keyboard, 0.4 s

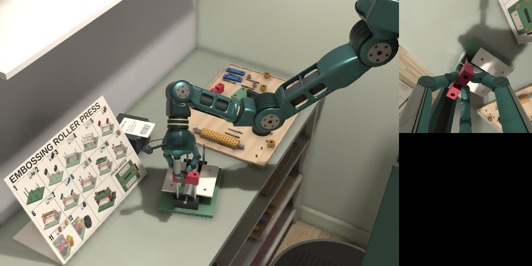R -38 1150 1177, 8 100 -2, 14 1 99, 22, tips 0 -24 153, 16 9 150, -14 8 150. Base. Camera 1303, 1 65 76, 100 -1 0

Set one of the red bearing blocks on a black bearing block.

> f49 x15
